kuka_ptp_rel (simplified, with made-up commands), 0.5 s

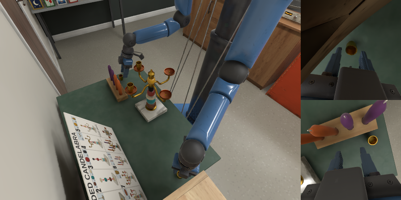R joints 7 -13 99 -1 -71 3, 405 -260 852, 25 -5 -97, -18 -98 0, 43. L joints 25 11 65 0 -76 15, 445 391 803, 0 1 -100, 64 -76 0, 43. Torso joints 826. Base. Camera 662 488 1519, -33 -55 -77, -86 51 0

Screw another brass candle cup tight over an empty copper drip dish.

L: PTP_REL {A1 0.27, A2 3.57, A3 -11.51, A4 0.51, A5 7.87, A6 -0.41}
